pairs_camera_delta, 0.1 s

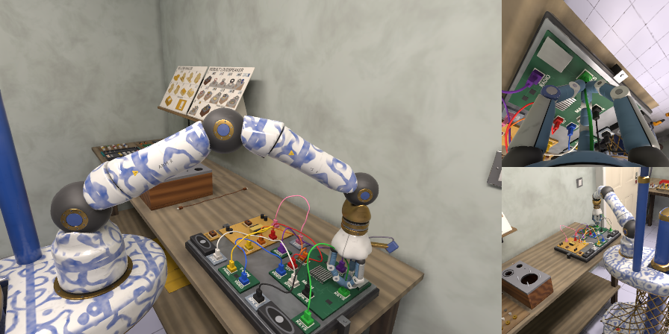R 238 286 711, -2 94 33, -67 23 -71, 0, tips 0 -9 147, 6 6 145, -5 5 145. Base. Camera 588, 2 -94 -33

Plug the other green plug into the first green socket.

position x=+0 y=+0 z=+0 grip=+10 thumb thumb_x=+0 thumb_y=-5 thumb_z=-1 index index_x=+6 index_y=+3 index_z=+2 middle middle_x=-3 middle_y=+5 middle_z=+0 | base forward=+0 left=+0 turn_left=+0.0
